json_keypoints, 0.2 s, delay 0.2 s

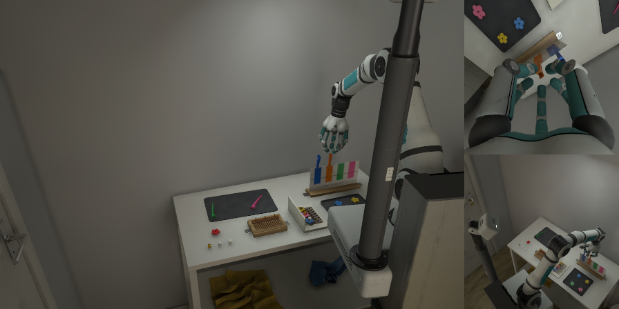R 652 40 1026, -1 10 -99, 98 21 2, 32, tips 0 -24 146, 23 -8 146, 14 20 146, -14 19 147, -23 -7 147. Base. Camera -697 533 1733, 89 -4 -46, -7 -100 -4
{"arm": {"points": [652.5, 27.8, 1145.8, 626.4, 34.6, 1026.0, 677.4, 45.7, 1026.9], "thumb": [0.0, -24.3, 146.4], "index": [23.1, -7.6, 146.4], "middle": [14.0, 19.7, 146.5], "ring": [-14.1, 19.3, 146.8], "little": [-22.8, -7.3, 146.6]}, "base": [0.0, 0.0, 0.000]}

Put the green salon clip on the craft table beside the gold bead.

{"arm": {"points": [651.7, 36.1, 1146.1, 625.8, 42.2, 1026.2, 676.5, 53.2, 1027.1], "thumb": [0.0, -24.1, 146.3], "index": [22.7, -8.0, 146.2], "middle": [14.2, 19.2, 146.6], "ring": [-14.0, 19.0, 146.9], "little": [-22.5, -7.9, 146.4]}, "base": [-7.7, 46.9, 0.000]}
